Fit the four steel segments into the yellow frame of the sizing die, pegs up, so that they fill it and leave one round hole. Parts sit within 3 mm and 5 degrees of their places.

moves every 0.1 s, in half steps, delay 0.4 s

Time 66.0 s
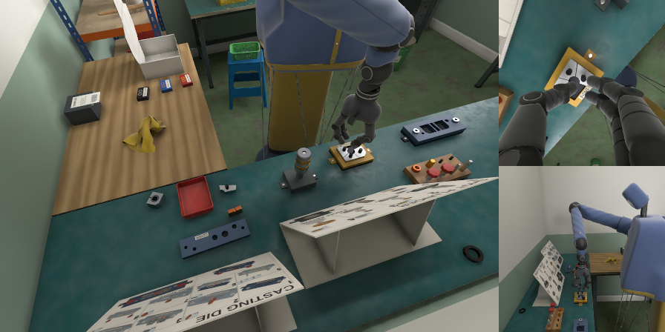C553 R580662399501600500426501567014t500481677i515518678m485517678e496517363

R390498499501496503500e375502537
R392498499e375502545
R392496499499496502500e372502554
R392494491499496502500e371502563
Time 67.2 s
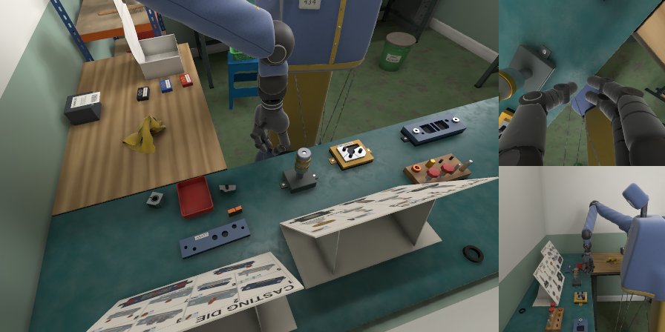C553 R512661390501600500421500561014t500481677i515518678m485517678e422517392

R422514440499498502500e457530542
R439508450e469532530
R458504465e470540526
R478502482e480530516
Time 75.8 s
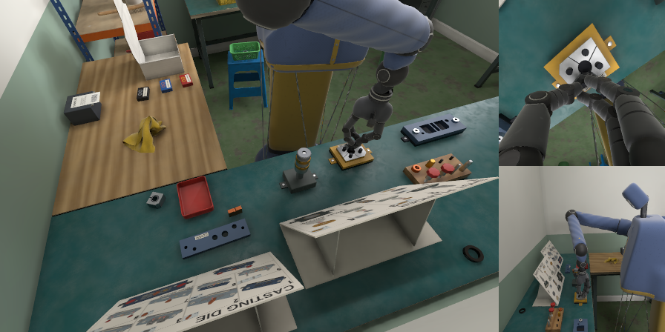C553 R591667403495600501410495543000t500490676i515513679m485501674e511532359

hold
hold
Rt500508497i500489496m500497499
Rt500499500i500499500m500499500
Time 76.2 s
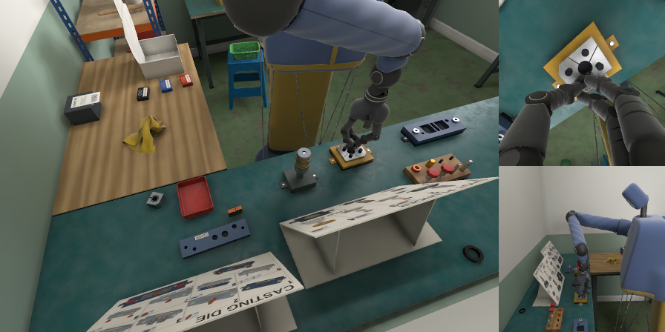C553 R591669404499600500410500543000t500490676i515513678m485501674e508534359

Rt500499500i500501500m500502500
Rt500498500i500503500m500503500
Rt500497499i500503499m500505500
Rt500495499i500505499m500509501
Rt500494500i500503499m500510503
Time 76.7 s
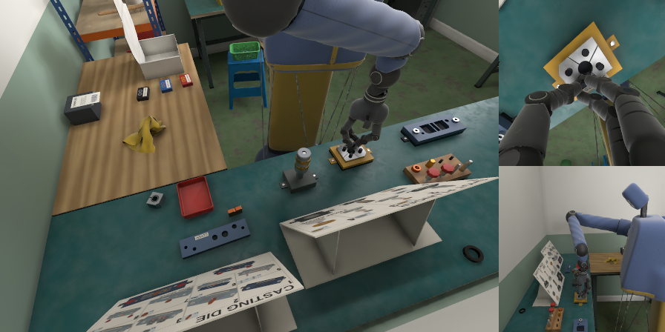C553 R591669404500600500410500543000t500488676i515514679m485501674e508534359

Rt500496501i500501500m500510503
Ri500499500m500507503
hold
Rm500503501
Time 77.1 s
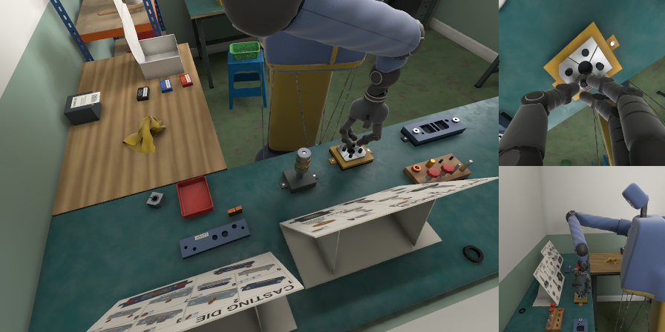C553 R591669404500600499410500543004t500485676i515518678m485506674e508534359

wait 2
R502482501t500492500i500508500m500509500
R502464501t500483500i500516500m500517500
R502444504t500476500i500522500m500522500
R502432504t500474500i500524500m500524500e483446513
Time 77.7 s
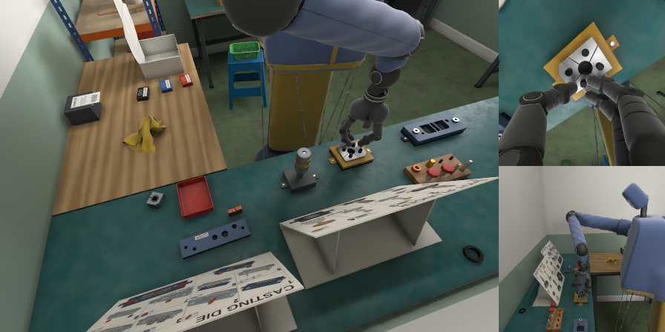C553 R591669404500600499410500543014t500481677i515518678m485517678e508534359

R503420507i500519500m500519500e480436516
R503418511e479438518
R502424515e484444518
R502432515
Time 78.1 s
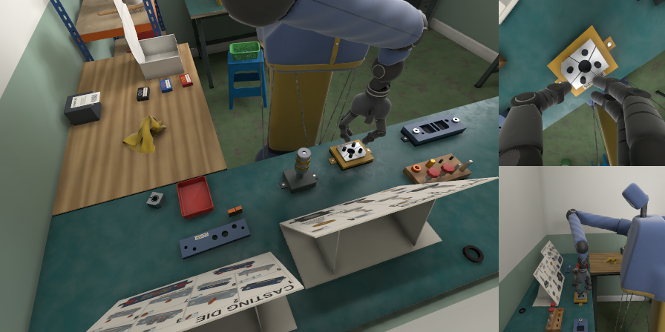C553 R591662404500600499410500543043t500466677i515531678m485531678e506529360

R501448513502500501500
R503464511
R503480507
hold
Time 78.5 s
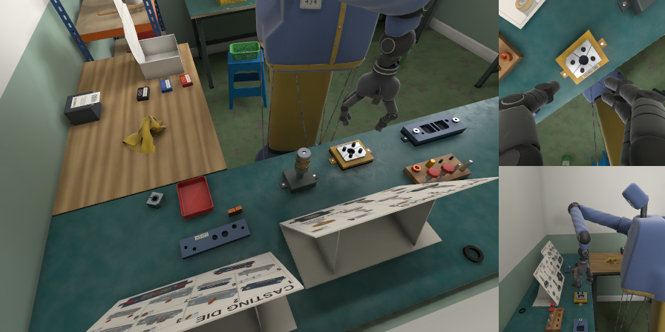C553 R591646405500600499410501543078t500449677i515550678m485549678e504516364

hold
hold
hold
hold
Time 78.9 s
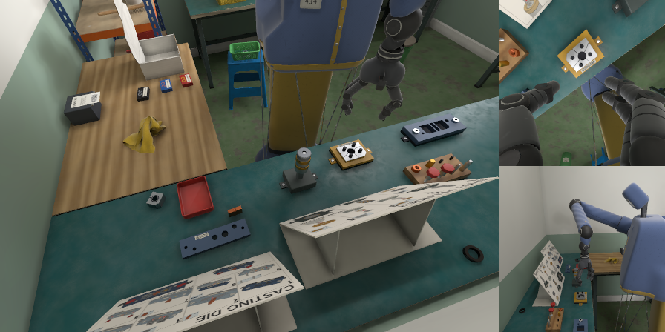C553 R591638407500600500410500543079t500448677i515550678m485550678e502510366

hold
hold
hold
hold
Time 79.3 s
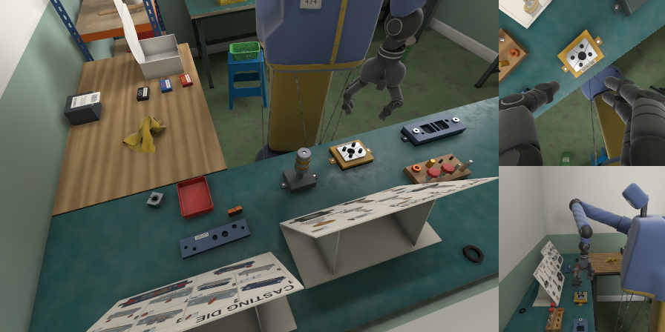C553 R591638407500600500410500543079t500448677i515550678m485550678e502510366

hold
hold
hold
hold
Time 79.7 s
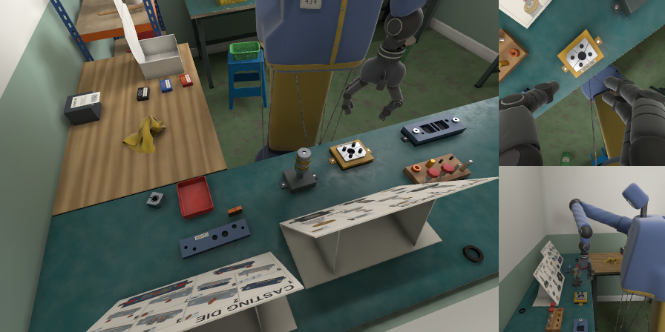C553 R591638407500600500410500543079t500448677i515550678m485550678e502510366

done
